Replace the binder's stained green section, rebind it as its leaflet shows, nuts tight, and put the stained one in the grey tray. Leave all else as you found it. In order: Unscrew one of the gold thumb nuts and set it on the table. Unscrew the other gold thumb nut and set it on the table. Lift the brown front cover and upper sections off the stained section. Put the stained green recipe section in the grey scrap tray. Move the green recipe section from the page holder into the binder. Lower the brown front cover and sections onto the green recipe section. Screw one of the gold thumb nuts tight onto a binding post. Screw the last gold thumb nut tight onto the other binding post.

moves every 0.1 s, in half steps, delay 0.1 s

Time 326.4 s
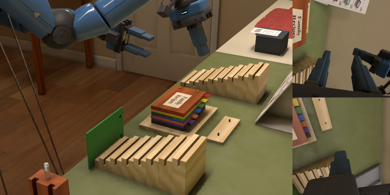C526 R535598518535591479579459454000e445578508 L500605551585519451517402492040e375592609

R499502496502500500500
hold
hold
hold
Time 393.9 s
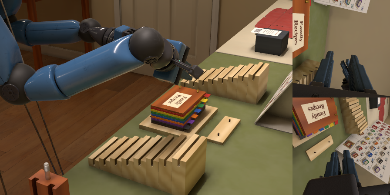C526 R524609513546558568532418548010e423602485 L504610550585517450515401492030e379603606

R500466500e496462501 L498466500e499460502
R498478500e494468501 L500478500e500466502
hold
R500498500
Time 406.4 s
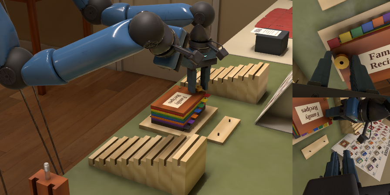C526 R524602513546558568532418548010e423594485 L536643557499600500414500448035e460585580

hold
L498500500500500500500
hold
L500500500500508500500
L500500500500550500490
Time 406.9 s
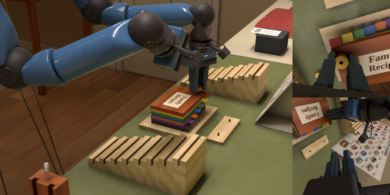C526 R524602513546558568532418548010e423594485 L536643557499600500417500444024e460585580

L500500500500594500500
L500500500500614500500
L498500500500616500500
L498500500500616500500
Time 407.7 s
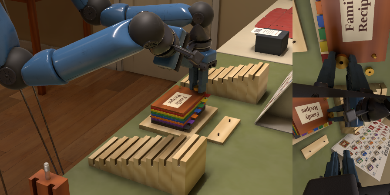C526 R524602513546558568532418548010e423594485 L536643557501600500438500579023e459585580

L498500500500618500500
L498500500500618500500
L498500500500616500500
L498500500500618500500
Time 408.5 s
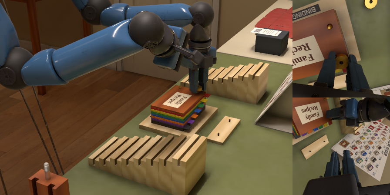C526 R524602513546558568532418548010e423594485 L536643556500600500590500543023e460585580

L498500500500618500500
L498500500500616500500
L498500500500616500500
L498500500500618500500
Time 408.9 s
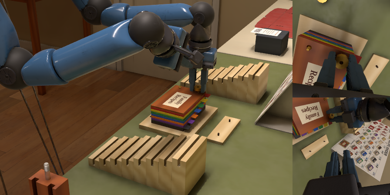C526 R524602513546558568532418548010e423594485 L536643556500600499590500456023e460585580

L500500500502618500500
L500500502502616500500
L500500502500608500500
L500500502500568500500
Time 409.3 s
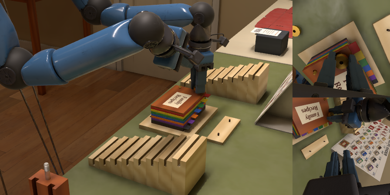C526 R524602513546558568532418548010e423594485 L536643556500600500521500402023e460585580

hold
hold
hold
L500500500502500500515
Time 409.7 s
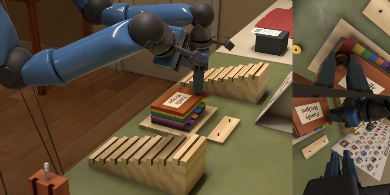C526 R524602513546558568532418548010e423594485 L536643557500600499492499400023e460585580

L500500500502500500512
hold
L500500502500500500500
hold
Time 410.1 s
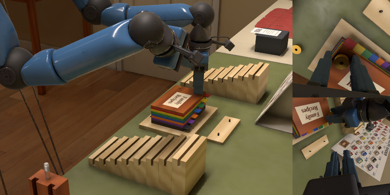C526 R524602513546558568532418548010e423594485 L536643557500600500492500400038e460585580

hold
L498498499500474500500
L498498499500426500500
L500500500500394500500
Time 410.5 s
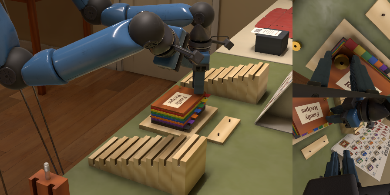C526 R524602513546558568532418548010e423594485 L536643557500600500508500400035e460585580

L500500500500384500500
L500498500500382500500
L500498500500384500500
L500498500500384500500
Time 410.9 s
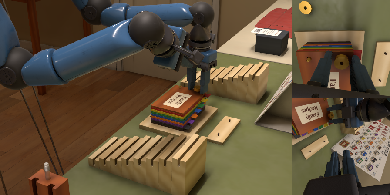C526 R524602513546558568532418548010e423594485 L536643557500600500582500443035e460585580

L500500500500382500500
L500500500500382500500
L498498500500384500500
L498498500500384500500
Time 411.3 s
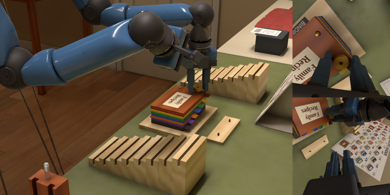C526 R524602513546558568532418548010e423594485 L536643557500600500596500528035e460585580

L500500500500382500500
L500500500500382500500
L500498500500384500500
L500498500500384500500
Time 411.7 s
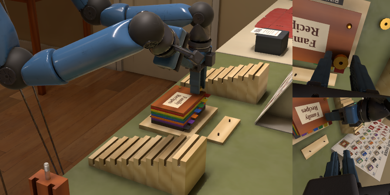C526 R524602513546558568532418548010e423594485 L536643557500600500537500593035e459585580

L500500500500384500500
L500500500500384500500
L500498500500384500500
L498498500500382500500
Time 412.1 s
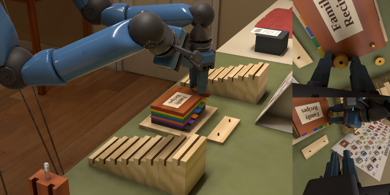C526 R524602513546558568532418548010e423594485 L536643557500600501451499587035e460585580

L498500500500382500500
L498500500500384498500
L500498500500384498500
L500498500500382500500
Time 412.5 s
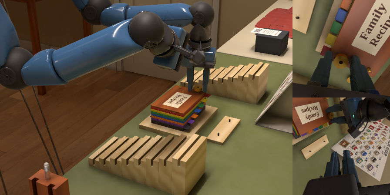C526 R524602513546558568532418548010e423594485 L536643557500600501401500517035e460585580

L500498500500382500500
L500500500500410500482
L500500500500458500500
hold
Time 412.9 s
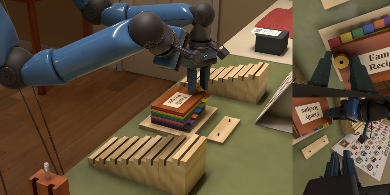C526 R524602513546558568532418548010e423594485 L536642557499600500416500446035e460585580

hold
L498500500
hold
L498500500500526500500
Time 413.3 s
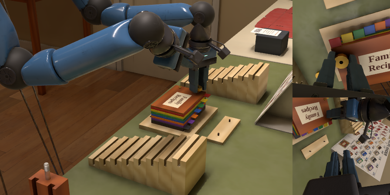C526 R524602513546558568532418548010e423594485 L536642557500600500417500445024e460585580

L498500500500574500500
L500500500500606500490
L500500500500616502500
L498500500500618502500
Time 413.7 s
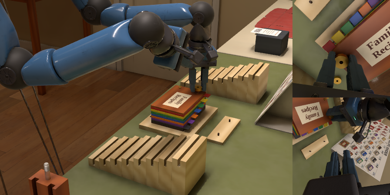C526 R524602513546558568532418548010e423594485 L536642557500600500400500501024e460585580

L498500500500618500500
L498500500500616500500
L498500500500616502500
L498500500500618502500
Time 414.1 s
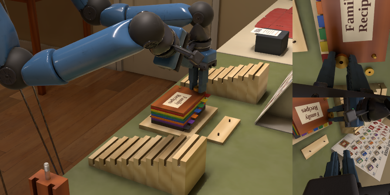C526 R524602513546558568532418548010e423594485 L536642557501600500438501579024e459585580

L500500502500618500500
L500500502502616500500
L500500500502616500500
L500500500502618500500
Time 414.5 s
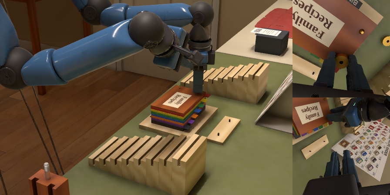C526 R524602513546558568532418548010e423594485 L536642557500600500523500597024e459585580

L500500500500618500500
L500500500500616500500
L500500500500616500500
L500500500500616500500
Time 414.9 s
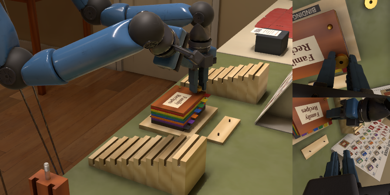C526 R524602513546558568532418548010e423594485 L536643557500600500590500543024e460585580

L500500500500618500500
L498500500500618500500
L498500500500616500500
L498500500500616500500
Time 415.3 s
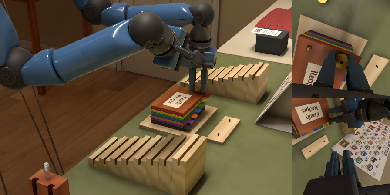C526 R524602513546558568532418548010e423594485 L536643557500600500590500456024e460585580

L498500500500618500500
L500500500500618500500
L500500500500616500500
L500500500500590500500
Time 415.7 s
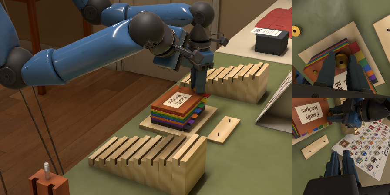C526 R524602513546558568532418548010e423594485 L536643557500600500522500402024e460585580

L500500500500544500500
hold
hold
L498500500500500500515
L498500500500500500511
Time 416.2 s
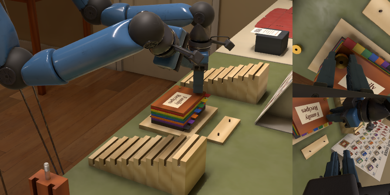C526 R524602513546558568532418548010e423594485 L536643557500600500491500400024e460585580

hold
hold
L500498500500492500500
L500498500500450500500
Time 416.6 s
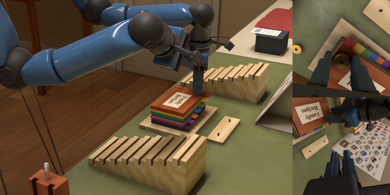C526 R524602513546558568532418548010e423594485 L536643557500600500492500400035e460585580

L502498500500406500500
L500500500500386500500
L500500500500384500500
L500500500500384500500
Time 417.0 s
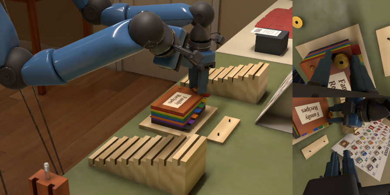C526 R524602513546558568532418548010e423594485 L536643557500600500559500419035e460585580

L500498500500382500500
L500498500500382500500
L498500500500384500500
L498500500500384500500
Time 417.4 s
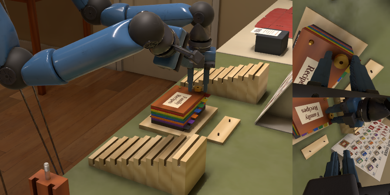C526 R524602513546558568532418548010e423594485 L536643557500600500600500495035e460585580

L500500500500384500500
L500500500500382500500
L500498500500382500500
L500498500500384500500
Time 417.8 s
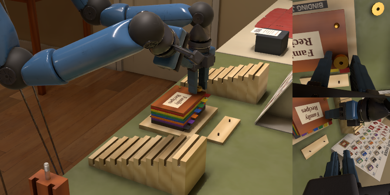C526 R524602513546558568532418548010e423594485 L536643557501600500566500575035e459585580

L500500500500384500500
L500500500500382500500
L500498500500384500500
L498498500500384500500
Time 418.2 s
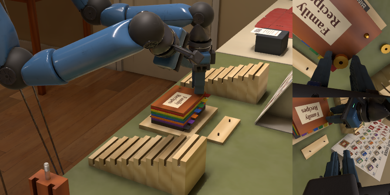C526 R524602513546558568532418548010e423594485 L536643557500600500482500598035e460585580

L498500500500382500500
L500500500500382500500
L500500500500384500500
L500500500500384498500
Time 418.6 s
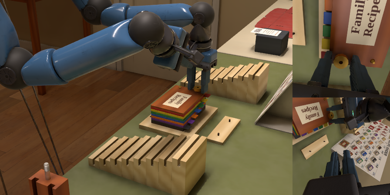C526 R524602513546558568532418548010e423594485 L536643557500600501412499548035e460585580

L498500500500382498500
L498498500500382500500
L500498500500392500482
L500500500500434500500
